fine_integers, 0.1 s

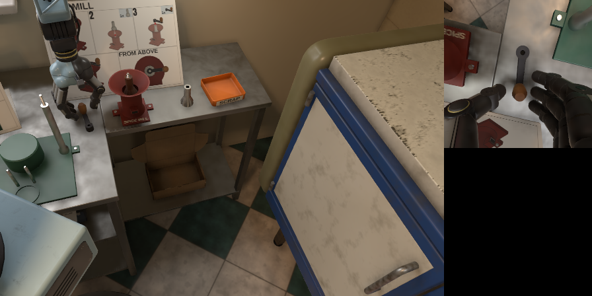R 646 330 36, -11 -12 -99, -78 62 2, 43, tips 0 -34 176, 30 32 178, 0 33 178, -30 32 178. Base. Camera 63 -284 879, 59 14 -80, 37 -92 11
64584,32990,3596,12973,-26936,833,4306,0,-3361,17560,3034,3194,17799,0,3275,17759,-3034,3192,17798,0,0,0

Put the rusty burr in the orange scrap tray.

64595,33013,5270,12973,-26937,833,4293,0,-3385,17537,3034,3275,17811,0,3253,17767,-3034,3273,17810,16,0,-1
